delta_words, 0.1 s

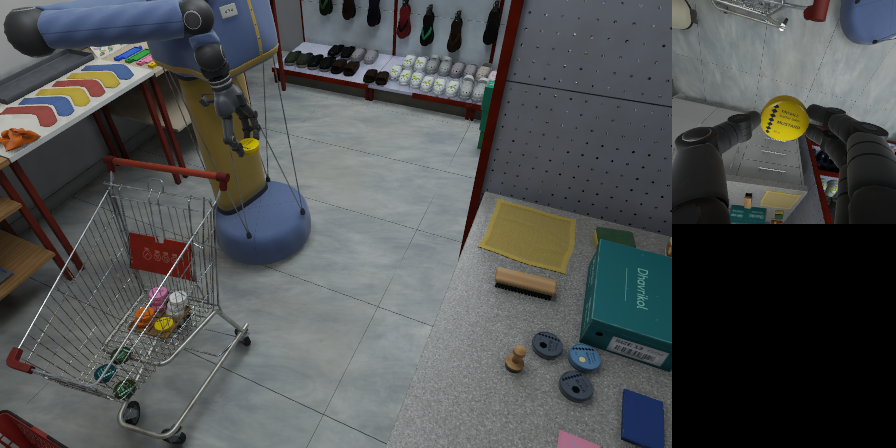R -302 750 1154, 18 98 -4, 25 -1 97, 59, tips 0 -42 176, 15 39 178, -15 41 178. Base. Camera 1893, -3 69 72, 100 5 0

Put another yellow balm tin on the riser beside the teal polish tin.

R right 2 tipaway 0 close 15t500512498i500491498m500490498 B533528552
